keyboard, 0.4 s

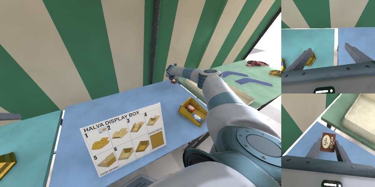R 372 587 860, 42 76 49, 76 0 -65, 50. L -602 354 199, -36 76 54, 83 0 55, 128. Base. Head -27 42. Camera 667, 0 67 74, 100 0 0

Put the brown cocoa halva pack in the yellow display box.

R> d7 r58 s22 q7 x5
